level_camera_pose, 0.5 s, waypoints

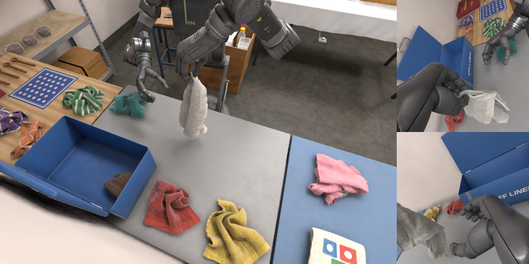R -157 523 530, 73 41 -55, -60 0 -80, 59, tips 15 10 124, 21 84 126, 4 84 125, -12 85 122, -27 87 109. L -17 361 439, 0 100 0, 100 0 8, 2, tips 15 -43 122, 20 -60 125, 3 -60 125, -12 -55 122, -27 -58 109. Base. Camera 1514, 0 84 54, 100 0 0
R461631382573541445440500420059t500500500i500500500m500500500r500500500l500500500 L496590360500600500600500508002t500500500i500500500m500500500r500500500l500500500 B500500500

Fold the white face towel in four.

R462630382571539441436500423059l500499500 L495590358500600500590500543000t502488495i500509497m500504498l500499500
